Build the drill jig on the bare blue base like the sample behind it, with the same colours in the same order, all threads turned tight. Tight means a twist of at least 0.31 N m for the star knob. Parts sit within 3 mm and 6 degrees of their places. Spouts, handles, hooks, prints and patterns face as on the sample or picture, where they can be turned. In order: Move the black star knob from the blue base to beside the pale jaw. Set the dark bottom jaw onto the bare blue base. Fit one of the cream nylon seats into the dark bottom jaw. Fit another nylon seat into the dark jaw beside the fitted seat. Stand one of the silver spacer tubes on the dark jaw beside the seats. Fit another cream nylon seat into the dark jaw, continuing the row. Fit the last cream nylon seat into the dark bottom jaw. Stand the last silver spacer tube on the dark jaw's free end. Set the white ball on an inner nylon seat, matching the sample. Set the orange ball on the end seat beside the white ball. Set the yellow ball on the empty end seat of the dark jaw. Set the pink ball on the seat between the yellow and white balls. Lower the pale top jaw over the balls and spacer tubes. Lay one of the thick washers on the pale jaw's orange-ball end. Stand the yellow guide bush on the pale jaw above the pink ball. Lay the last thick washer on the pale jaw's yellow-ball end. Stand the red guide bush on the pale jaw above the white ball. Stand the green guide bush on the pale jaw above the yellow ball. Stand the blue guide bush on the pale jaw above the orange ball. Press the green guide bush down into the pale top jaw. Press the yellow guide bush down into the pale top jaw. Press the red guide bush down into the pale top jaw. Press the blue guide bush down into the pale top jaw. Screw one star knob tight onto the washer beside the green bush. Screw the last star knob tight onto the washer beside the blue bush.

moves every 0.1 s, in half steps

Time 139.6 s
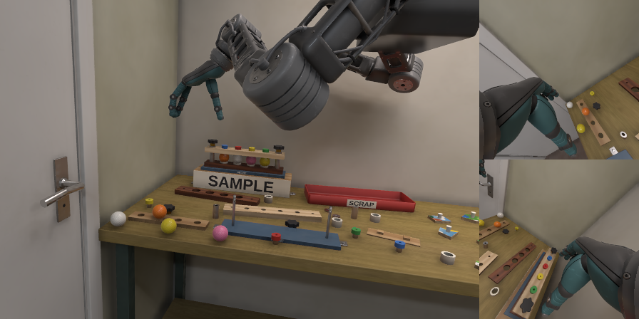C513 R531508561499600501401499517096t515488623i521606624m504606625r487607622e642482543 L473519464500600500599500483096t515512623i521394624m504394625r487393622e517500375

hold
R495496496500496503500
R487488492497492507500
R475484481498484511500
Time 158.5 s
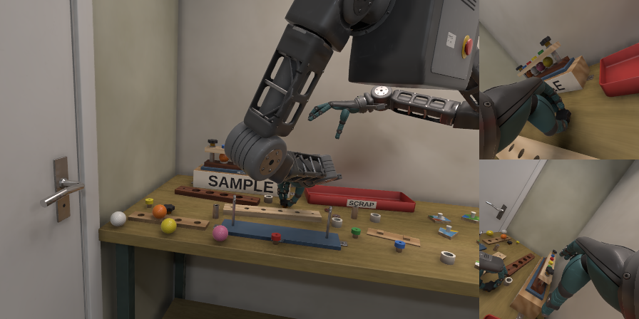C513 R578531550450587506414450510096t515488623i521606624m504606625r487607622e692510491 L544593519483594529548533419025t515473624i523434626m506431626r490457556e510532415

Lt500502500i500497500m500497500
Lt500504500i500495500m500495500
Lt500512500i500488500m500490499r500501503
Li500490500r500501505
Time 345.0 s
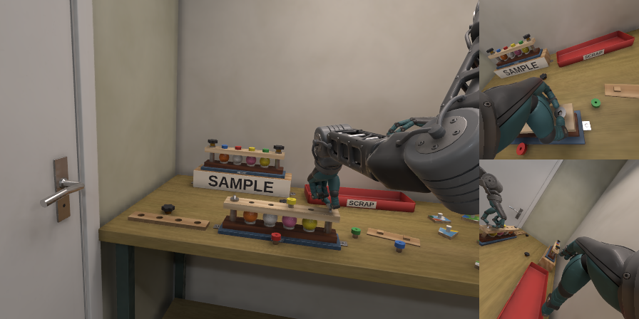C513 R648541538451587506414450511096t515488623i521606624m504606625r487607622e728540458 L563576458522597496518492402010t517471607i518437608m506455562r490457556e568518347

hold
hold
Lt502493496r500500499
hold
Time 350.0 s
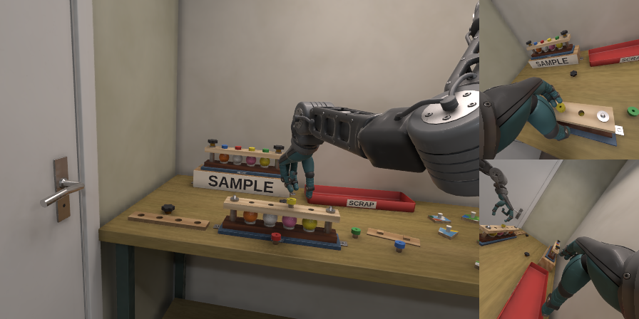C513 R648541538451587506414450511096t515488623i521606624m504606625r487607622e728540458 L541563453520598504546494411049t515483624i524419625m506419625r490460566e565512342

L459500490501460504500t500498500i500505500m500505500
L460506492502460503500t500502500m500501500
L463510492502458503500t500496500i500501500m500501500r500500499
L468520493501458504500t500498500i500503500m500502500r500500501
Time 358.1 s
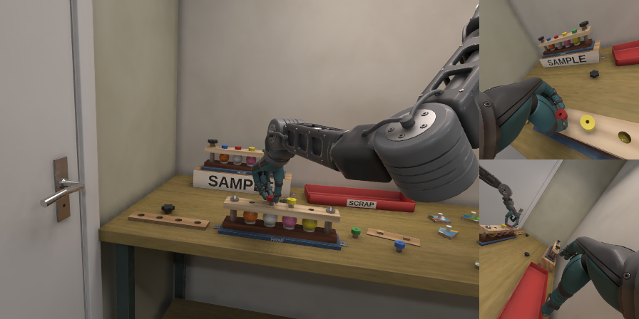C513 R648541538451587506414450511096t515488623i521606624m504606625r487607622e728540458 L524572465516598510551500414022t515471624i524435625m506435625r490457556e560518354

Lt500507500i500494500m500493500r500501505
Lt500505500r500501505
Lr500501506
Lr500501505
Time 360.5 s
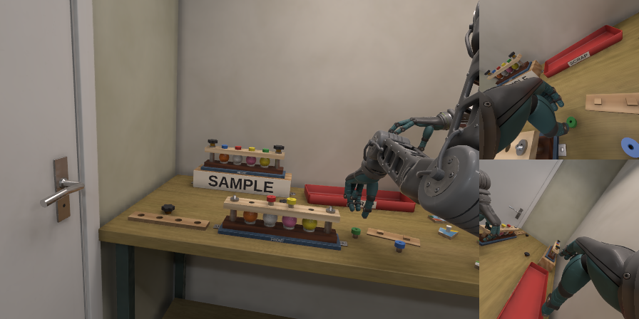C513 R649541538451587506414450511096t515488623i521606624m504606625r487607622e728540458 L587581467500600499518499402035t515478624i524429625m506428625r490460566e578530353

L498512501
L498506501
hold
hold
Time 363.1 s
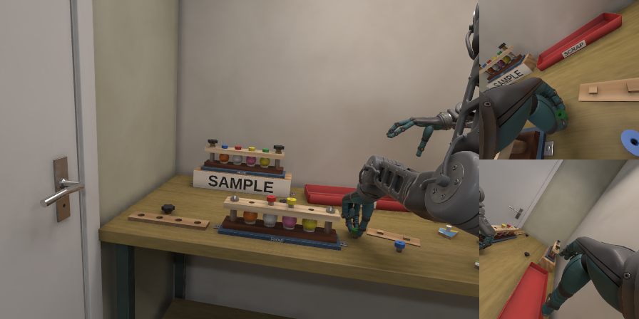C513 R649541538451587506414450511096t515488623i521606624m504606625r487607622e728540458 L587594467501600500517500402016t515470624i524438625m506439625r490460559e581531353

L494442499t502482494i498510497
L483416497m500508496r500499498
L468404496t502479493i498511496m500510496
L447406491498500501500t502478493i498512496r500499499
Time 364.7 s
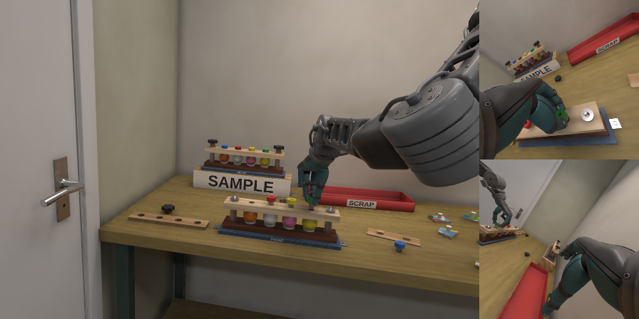C513 R649541538451587506414450511096t515488623i521606624m504606625r487607622e728540458 L551571460500600499518499402016t516469624i524438625m507439625r490457556e559510347

hold
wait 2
L498500501
L498504501
L498506501
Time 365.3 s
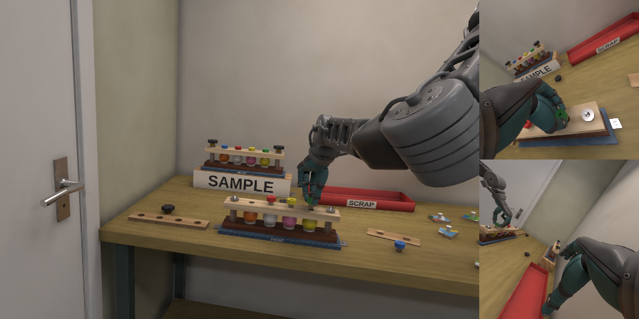C513 R648541538451587506414450511096t515488623i521606624m504606625r487607622e728540458 L551571460500600499518499402016t516469624i524438625m507439625r490457556e559511347

L500508500
L500510500
L499510498
L499512498
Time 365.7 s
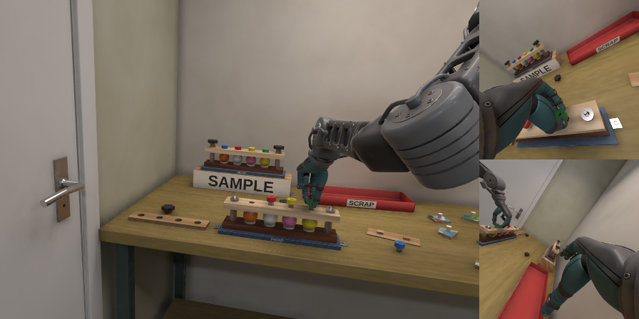C513 R648541538451587506414450511096t515488623i521606624m504606625r487607622e728540458 L551572461500600500518500402016t516469624i524438625m507439625r490457556e560511347

L500500500
hold
hold
hold
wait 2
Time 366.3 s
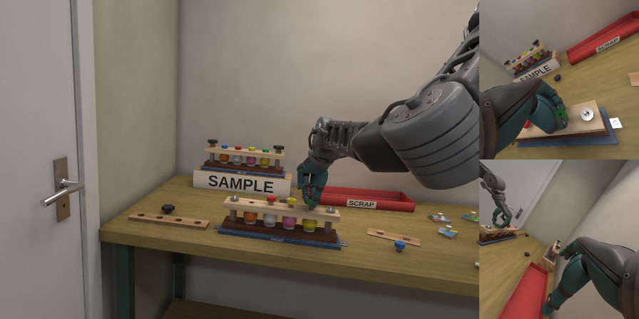C513 R649541538451587506414450511096t515488623i521606624m504606625r487607622e728540458 L551572461500600499518499402016t516469624i524438625m507439625r490457556e560511347

L499496498
L499490498
L499486498
L497486500
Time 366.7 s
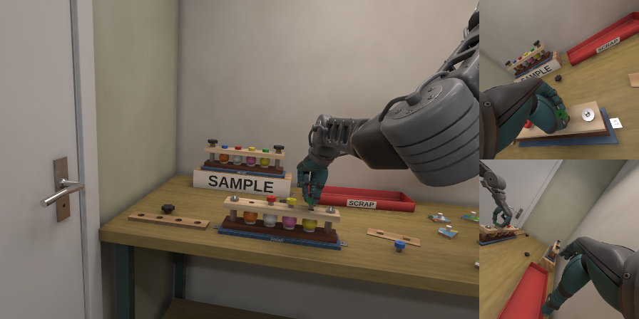C513 R648541538451587506414450511096t515488623i521606624m504606625r487607622e728540458 L551570460500600499518500402016t516469624i524438625m507439625r490457556e559510347

hold
hold
hold
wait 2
L500500500495500493500
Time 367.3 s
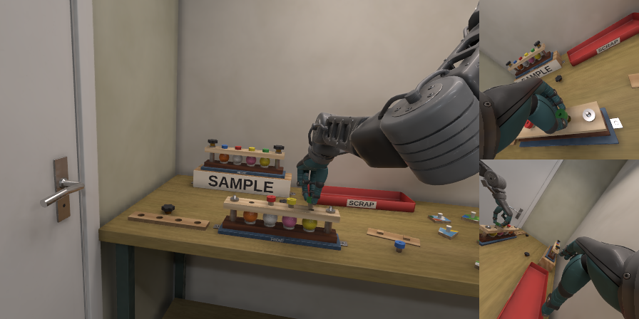C513 R649541538451587506414450511096t515488623i521606624m504606625r487607622e728540458 L551570460500600499518499402016t516469624i524438625m507439625r490457556e559510347

L498498501489500488500
L498498504487500485500
L498498504488500486500
L500502500491500491500
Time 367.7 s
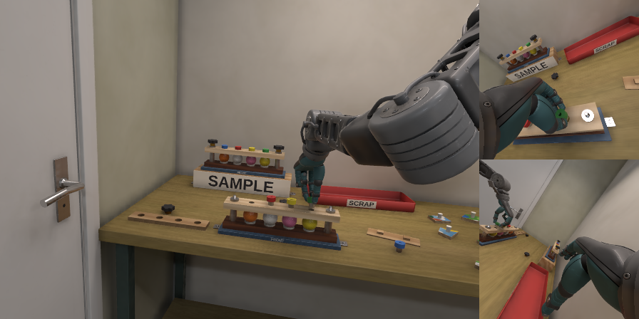C513 R648541538451587506414450511096t515488623i521606624m504606625r487607622e728540458 L551570460510599491518490402016t516469624i524438625m507439625r490457556e557511350

hold
L500502500499500498500
L498500501
L498500501t501479492m499511495
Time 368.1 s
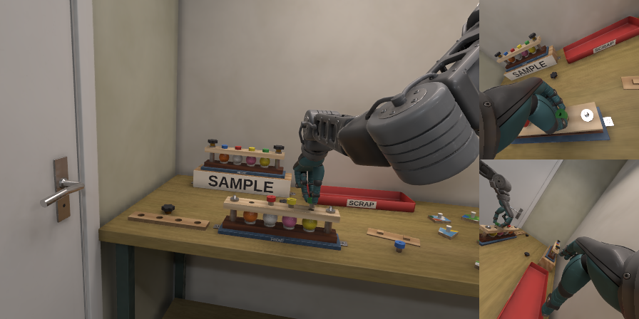C513 R649541538451587506414450511096t515488623i521606624m504606625r487607622e728540458 L551570460511599490517489402016t516469624i524438625m507439625r490457556e557512351

hold
hold
hold
L500502500
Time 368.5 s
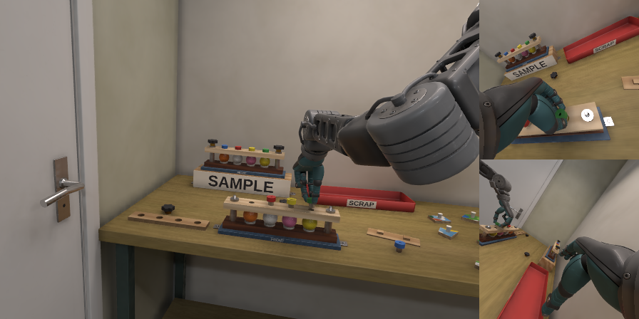C513 R649541538451587506414450511096t515488623i521606624m504606625r487607622e728540458 L551570460511599490517489402016t516469624i524438625m506439625r490457556e557511351

L499504498
L499506498
L500508500
L500510500
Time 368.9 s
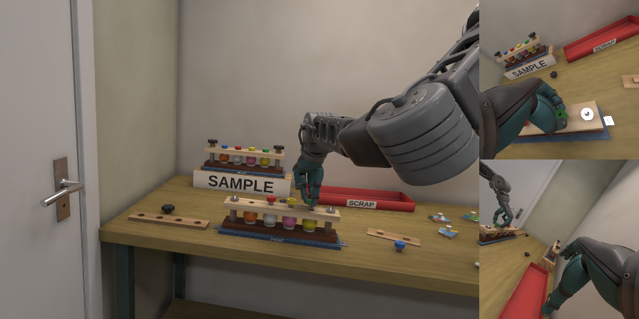C513 R648541538451587506414450511096t515488623i521606624m504606625r487607622e728540458 L551572460511599490517489402016t516469624i524438625m506439625r490457556e557512351

L500510500
L500510500
L500512500
L500498500
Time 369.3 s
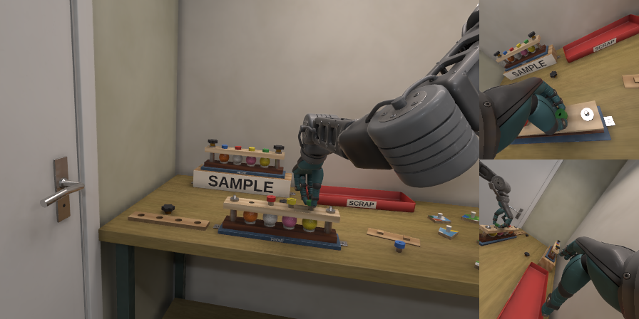C513 R648541538451587506414450511096t515488623i521606624m504606625r487607622e728540458 L551572461511599491517489402016t516470624i524439625m506440625r490457556e557512351

hold
hold
L500500500
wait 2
L500496500
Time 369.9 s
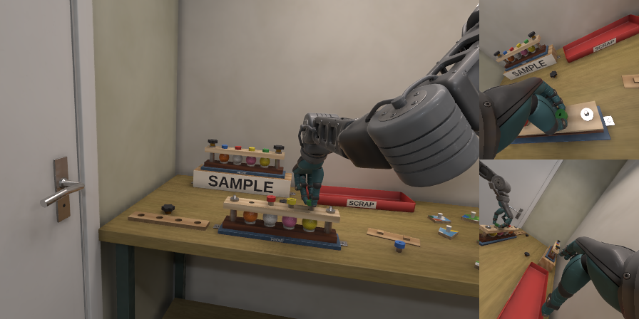C513 R649541538451587506414450511096t515488623i521606624m504606625r487607622e728540458 L551572460511599490517489402016t516470624i524439625m506439625r490457556e557512351

L499492498
L499488498
L499486498
hold
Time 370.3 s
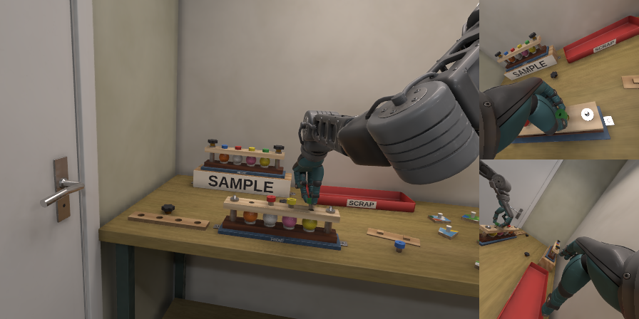C513 R648541538451587506414450511096t515488623i521606624m504606625r487607622e728540458 L551570460511599490517489402016t515470624i524439625m506439625r490457556e556511351

hold
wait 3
L501502502
L503504500
L503508500
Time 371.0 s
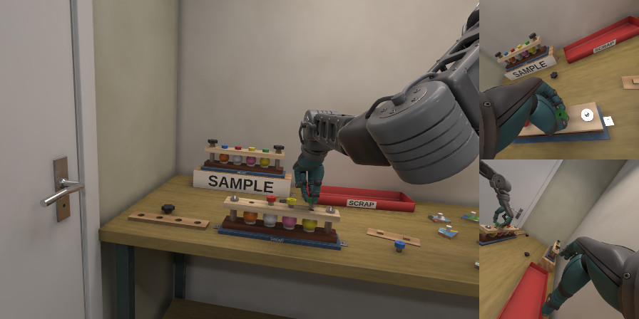C513 R648541538451587506414450511096t515488623i521606624m504606625r487607622e728540458 L551570460511599490517489402016t515470624i524439625m506439625r490457556e557511351

L503510500
L500510500
L500508500
L500508500
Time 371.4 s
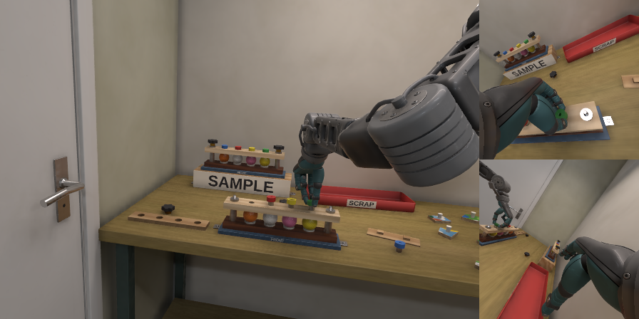C513 R649541538451587506414450511096t515488623i521606624m504606625r487607622e728540458 L551572460511599490517489402016t515470624i524439625m506439625r490457556e557512351

L502510499
L502514499
L502500499
L502498499
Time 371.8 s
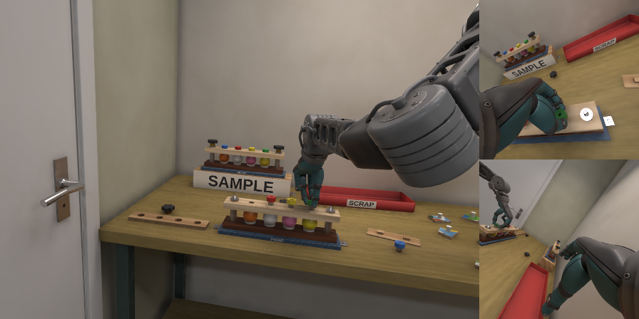C513 R648541538451587506414450511096t515488623i521606624m504606625r487607622e728540458 L551572460511599491517489402016t515470624i524439625m506440625r490457556e557512351

Lt500479493i499511496m500509496
hold
hold
Li497509497
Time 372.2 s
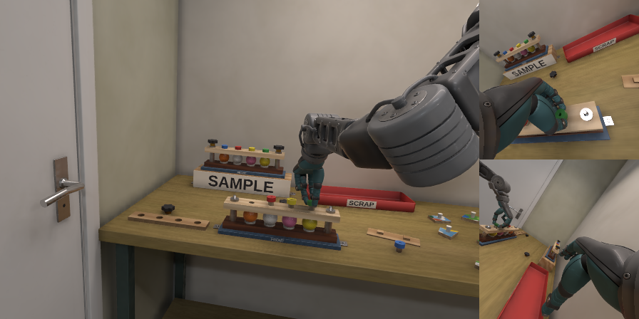C513 R648541538451587506414450511096t515488623i521606624m504606625r487607622e728540458 L551572460511599490518489402015t515470624i525440625m506439625r490457556e557512351

Lt500488497i498505499m500505498
Lt500499500i500501500m500501500
Lt500502500i501498500m500498500
Lt500504500i501496500m500496500
Lt500508500i500491500m500491500r500501502
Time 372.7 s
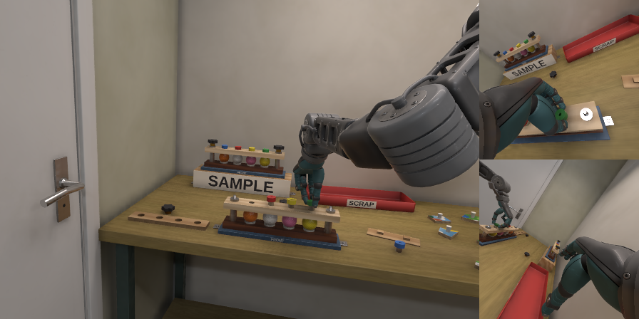C513 R648541538451587506414450511096t515488623i521606624m504606625r487607622e728540458 L551572460511599490518489402021t515472624i525437625m506437625r490457556e557512351

Li499491500m500490500r500501505
Lt500503500i499495500m500494500r500503506
Li499498500r500502506
L500498500i499500500r500501505
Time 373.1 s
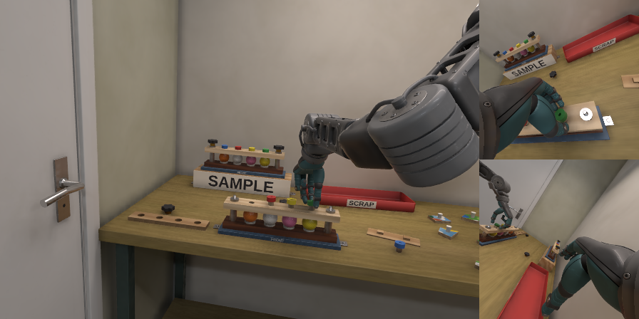C513 R648541538451587506414450511096t515488623i521606624m504606625r487607622e728540458 L551572460511599490517489402035t515478624i524429625m506428625r490460563e557512351

Lr500500504
L502492503
L507478507500502500500
L524468520501508502500
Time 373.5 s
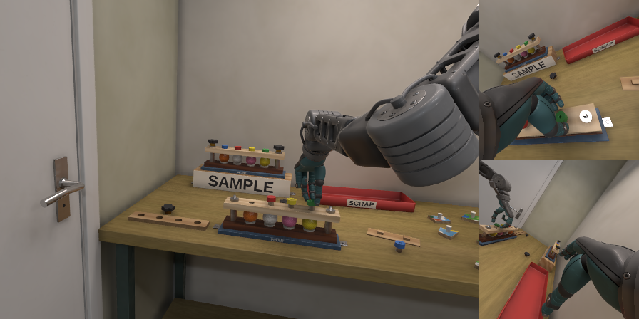C513 R649541538451587506414450511096t515488623i521606624m504606625r487607622e728540458 L552569461511599490517489402035t515478624i524429625m506428625r490460566e557512352

L547472538504514502500
L571484552504520502500
L586490556504522502500
L595492548504526502500
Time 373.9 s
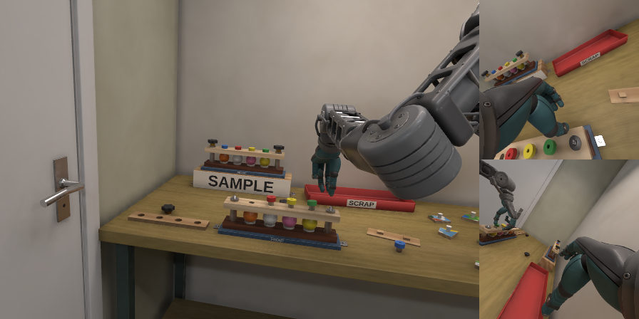C513 R649541538451587506414450511096t515488623i521606624m504606625r487607622e728540458 L566566471508599491503491400035t515478624i524429625m506428625r490460566e558519359

L602496533506528501500
L606500515507530503500
L606504494507532503500
L602506472507532503500
